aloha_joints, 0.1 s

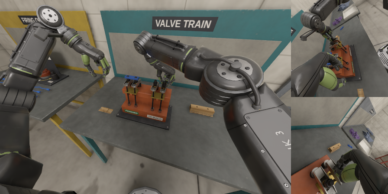R joints 112 -15 -104 39 85 -114 117, 562 15 257, 0 -1 -100, 31 -95 1, 0, tips 26 44 121, 23 54 122, 4 61 124, -10 43 56, -22 42 51. L joints 91 54 -49 77 110 -106 -41, 471 317 323, 0 1 -100, -25 97 1, 28, tips 15 -25 124, 24 -68 125, 6 -69 125, -10 -40 66, -21 -39 59. Torso joints 416. Base. Camera 110 23 534, 75 15 -64, 20 -98 0
[1.594, 0.948, -0.848, 1.343, 1.923, -1.858, -0.716, 0.29, 0.015, -0.025, 0.124, 0.024, -0.068, 0.125, 0.006, -0.069, 0.125, -0.010, -0.040, 0.066, -0.021, -0.039, 0.059, 1.954, -0.266, -1.809, 0.688, 1.490, -1.993, 2.040, 0.00, 0.026, 0.044, 0.121, 0.023, 0.054, 0.122, 0.004, 0.061, 0.124, -0.010, 0.043, 0.056, -0.022, 0.042, 0.051, 0.416, 0.000, 0.000, 0.000]

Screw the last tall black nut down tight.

[1.592, 0.954, -0.846, 1.343, 1.926, -1.859, -0.721, 0.30, 0.014, -0.025, 0.125, 0.024, -0.068, 0.125, 0.006, -0.069, 0.125, -0.010, -0.040, 0.066, -0.022, -0.039, 0.060, 1.953, -0.269, -1.806, 0.691, 1.497, -2.004, 2.048, 0.01, 0.025, 0.056, 0.116, 0.022, 0.049, 0.121, 0.005, 0.048, 0.119, -0.010, 0.044, 0.055, -0.021, 0.042, 0.051, 0.416, 0.000, 0.000, -0.001]
